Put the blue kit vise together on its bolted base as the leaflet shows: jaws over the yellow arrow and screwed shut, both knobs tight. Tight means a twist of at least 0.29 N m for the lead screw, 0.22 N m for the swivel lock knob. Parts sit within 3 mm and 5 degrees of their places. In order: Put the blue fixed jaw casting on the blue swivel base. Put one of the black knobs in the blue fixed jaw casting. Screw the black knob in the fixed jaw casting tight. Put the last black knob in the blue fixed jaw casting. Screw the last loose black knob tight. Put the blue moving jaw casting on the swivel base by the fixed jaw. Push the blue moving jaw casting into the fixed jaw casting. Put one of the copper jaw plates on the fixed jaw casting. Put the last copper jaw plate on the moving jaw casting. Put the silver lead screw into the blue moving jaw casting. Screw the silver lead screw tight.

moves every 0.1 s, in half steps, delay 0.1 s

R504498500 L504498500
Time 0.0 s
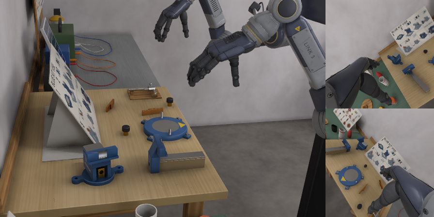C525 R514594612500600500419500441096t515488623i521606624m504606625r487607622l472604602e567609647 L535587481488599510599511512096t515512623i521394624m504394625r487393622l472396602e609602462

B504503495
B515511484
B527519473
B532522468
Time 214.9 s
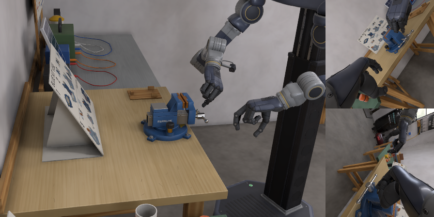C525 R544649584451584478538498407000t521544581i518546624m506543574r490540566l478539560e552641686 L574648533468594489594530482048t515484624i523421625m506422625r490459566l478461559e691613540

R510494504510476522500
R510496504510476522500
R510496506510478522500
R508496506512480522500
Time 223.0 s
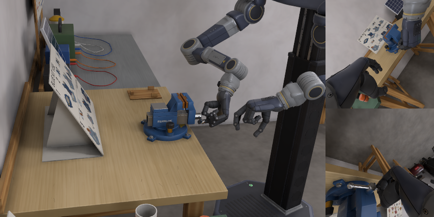C525 R541660573413532462546580463000t521545580i517549625m506543574r490540566l478539560e538623667 L574648533468594489594530482048t515484624i523421625m506422625r490459566l478461559e691613540

R490454554e480484540
R485480566
R485508568
R488534556
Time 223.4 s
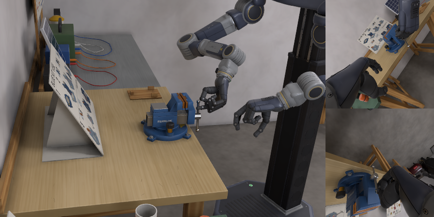C525 R538650582414532462547580463000t521544581i517551625m506543574r490540566l478539560e535620675 L574648533468594489594530482048t515484624i523421625m506422625r490459566l478461559e692613540

R492554536i501496499
R498564510
R504564484
R508548460
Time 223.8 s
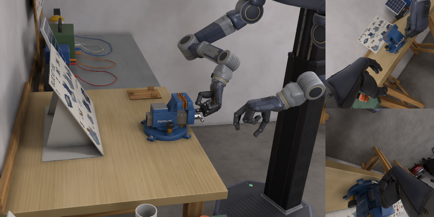C525 R536661590413532462546580462000t521544581i518546624m506543574r490540566l478539560e537625685 L574648534468594489594530482048t515484624i523421625m506422625r490459566l478461559e691613540

R512528442
R514498438
R514470442i499502501
R506442452t499500500i499502501
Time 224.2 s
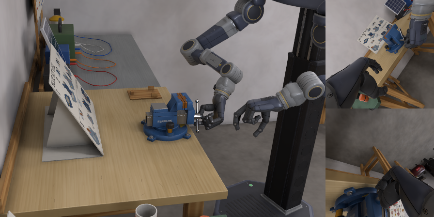C525 R539668579413533463546581463000t523544580i518546624m506543574r490540566l478539560e540627674 L574648534468594489594530482048t515484624i523421625m506422625r490459566l478461559e691613540

R500430474t499499501i499502500
R496430506
R492434538
R486456562i499502501e480486548
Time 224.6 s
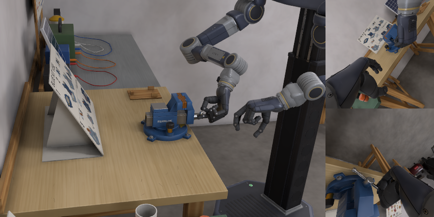C525 R540655573413533462547580463000t521544580i517548624m506543574r490540566l478539560e537622667 L574648533468594489594530482048t515484624i523421625m506422625r490459566l478461559e691613540

R483484576i500501500
R485506566i499502501
R490520546
R494524528
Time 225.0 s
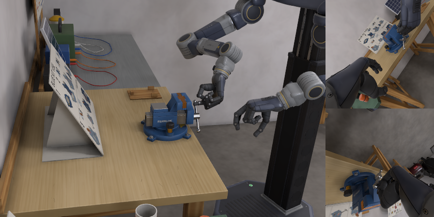C525 R536650587413532462547580463000t521544581i517547624m506543574r490540566l478539560e535621680 L574648534468594489594530482048t515484624i523421625m506422625r490459566l478461559e692613540

R498522518
R500514512i500501500
hold
hold
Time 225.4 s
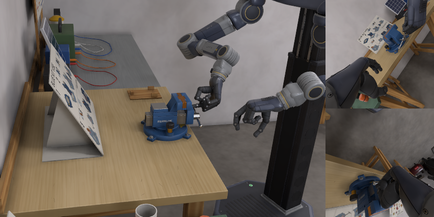C525 R535654591413532462546580463000t521544581i517547624m506543574r490540566l478539560e536623686 L574648533468594489594530482048t515484624i523421625m506422625r490459566l478461559e691613540

hold
hold
R500502502
R500506504i500502501
R500510506
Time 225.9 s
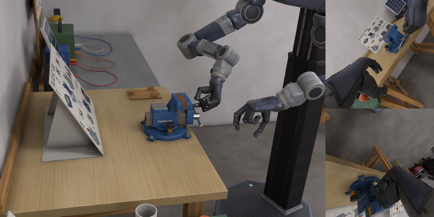C525 R535655591413532462546580463000t521544581i518546624m506543574r490540566l478539560e536624686 L574648533468594489594530482048t515484624i523421625m506422625r490459566l478461559e691613540

R500510506
R500510504i499503501
R500512504
R500512504i499503501
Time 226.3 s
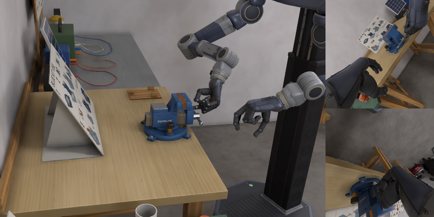C525 R535657592413532462546580463000t521544581i518546624m506543574r490540566l478539560e536624687 L574648534468594489594530482048t515484624i523421625m506422625r490459566l478461559e691613540

R500510504i499504501
R500512502
R500514502
R502512502
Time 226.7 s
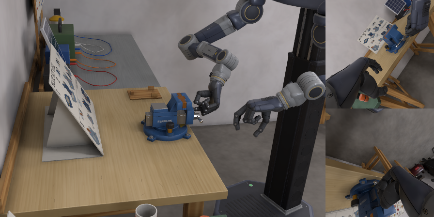C525 R535659592413532462546580463000t521544581i518545623m506543574r490540566l478539560e537625688 L574648533468594489594530482048t515484624i523421625m506422625r490459566l478461559e691613540

R502514502i499505502
R502516502
R502516502t500501500
R500514502i498510503
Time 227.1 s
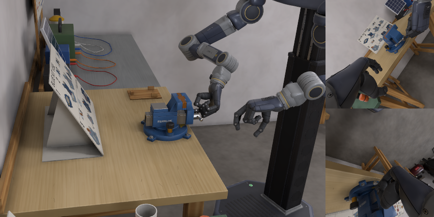C525 R535661591413532462546580462000t521543581i518541622m506543574r490540566l478539560e538626687 L574648533468594489594530482048t515484624i523421625m506422625r490459566l478461559e691613540

Ri497512504
Ri497516506
Ri496519507
Ri496520507
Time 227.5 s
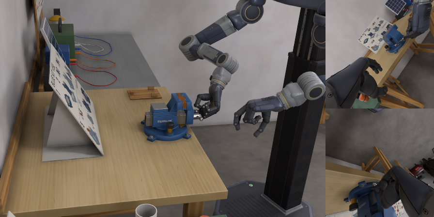C525 R535662591413532462546580463000t521544581i519539620m506543574r490540566l478539560e538626687 L574648533468594489594530482048t515484624i523421625m506422625r490459566l478461559e691613540

Ri496520506
R504500506i496520506
R514488510i496520506
R534482514i497518505
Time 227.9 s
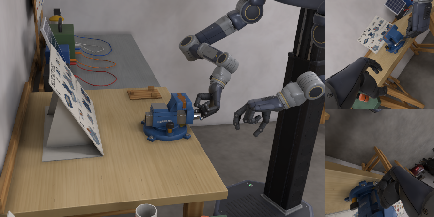C525 R535661592413532462546581462000t521544581i518544623m506543574r490540566l478539560e538626688 L574648534468594489594530482048t515484624i523421625m506422625r490459566l478461559e691613540

R562486518i497515503
R568476529i498513502
R558458540i501493499
R544448548i502485497
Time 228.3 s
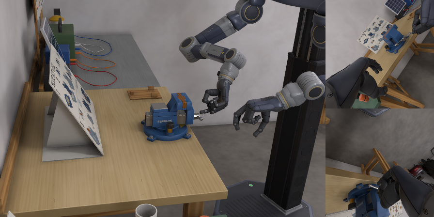C525 R545657596413532462546580463000t521544581i515562628m506543574r490540566l478539560e539628687 L574648534468594489594530482048t515484624i523421625m506422625r490459566l478461559e691613540

R534444550i502485496
R528448546i501493498
R524456540
R516468526
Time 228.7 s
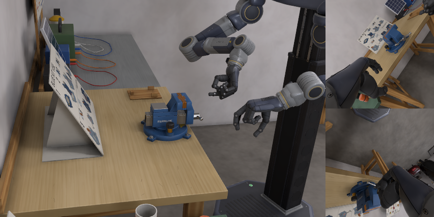C525 R553646606414533462547580463000t521544581i517547624m506543574r490540566l478539560e539627687 L574648533468594489594530482048t515484624i523421625m506422625r490459566l478461559e691613540

R506486512
hold
R500500502
hold
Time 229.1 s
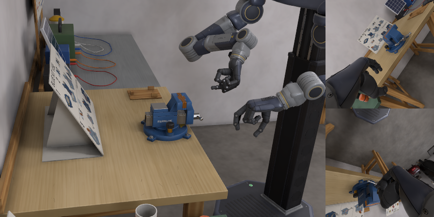C525 R555642609413532462546580463000t521544581i517548625m506543574r490540566l478539560e538627687 L574648533468594489594530482048t515484624i523421625m506422625r490459566l478461559e691613540

Rt500500502i500504501m500500501
Rt499497519i499519504m500502513r500499506l500499501
Rt497479539i500537504m499514535r499504529l501497516
Rt495455540i503546500m498545547r497533552l498513541
Rt496451524i505539496m498554536r496562547l494546546
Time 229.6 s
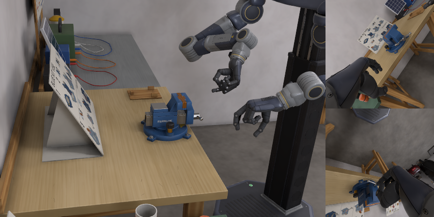C525 R555642609413532462546580463000t520541600i516567629m506545590r490538575l478537564e538627686 L574648534468594489594530482048t515484624i523421625m506422625r490459566l478461559e691613540

Rt497463505m499544515r497561525l493566524
Rt499483498m500525502r501532504l496547504
Rt499493498m500512500r501513498l500525493
Rt500497499r501506499
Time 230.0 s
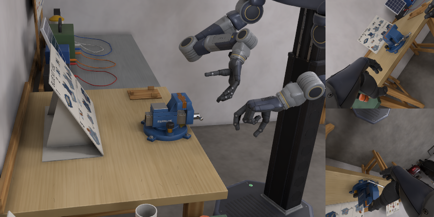C525 R555642609413532462546580463096t515491624i521604625m504600625r487601623l471595606e538627686 L574648533468594489594530482048t515484624i523421625m506422625r490459566l478461559e691613540

Rl500505497
hold
hold
Rl500499501
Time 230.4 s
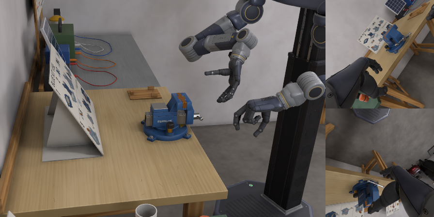C525 R555642609413532462546580463096t515488623i521604625m504606626r487607622l472604602e538627686 L574648533468594489594530482048t515484624i523421625m506422625r490459566l478461559e691613540

hold
Rl501499501
Rl500501499
hold
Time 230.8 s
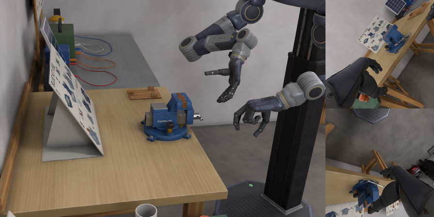C525 R555642609413532462546580463096t515488623i521604625m504606626r487607622l472603603e538627686 L574648533468594489594530482048t515484624i523421625m506422625r490459566l478461559e691613540

hold
hold
hold
hold
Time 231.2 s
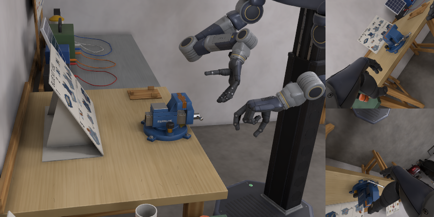C525 R555642609413532462546580463096t515488623i521604625m504606626r487607622l473601604e538627686 L574648533468594489594530482048t515484624i523421625m506422625r490459566l478461559e691613540

hold
hold
hold
hold
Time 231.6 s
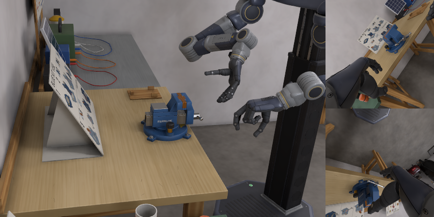C525 R555642609413532462546580463096t515488623i521604625m504606626r487607622l473601604e538627686 L574648533468594489594530482048t515484624i523421625m506422625r490459566l478461559e691613540

done
